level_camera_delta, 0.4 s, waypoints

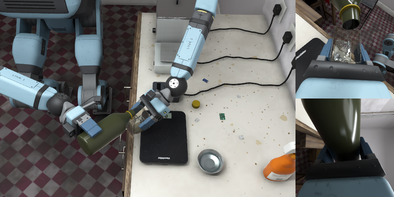R -158 780 416, 73 5 -69, 13 -99 7, 70. L -30 860 537, -75 47 -47, -53 0 85, 60. Camera 1670, 0 81 59, 100 0 0

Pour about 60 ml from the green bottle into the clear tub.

R500500500500500500494 L500500500500500500497
